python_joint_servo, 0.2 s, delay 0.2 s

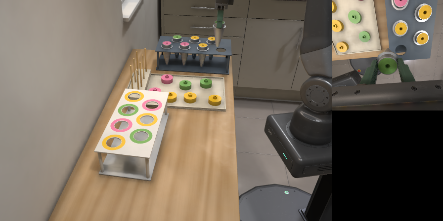R joints 54 24 77 0 79 -37, 289 -425 241, 0 0 -100, -30 -96 0, 41. Torso joints 451. Base. Camera 695 778 737, -12 -79 -60, -99 16 -1
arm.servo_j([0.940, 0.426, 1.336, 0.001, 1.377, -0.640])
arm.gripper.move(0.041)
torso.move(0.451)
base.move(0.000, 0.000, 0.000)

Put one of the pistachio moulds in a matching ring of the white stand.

arm.servo_j([0.722, 0.361, 1.429, 0.005, 1.351, -0.423])
arm.gripper.move(0.031)
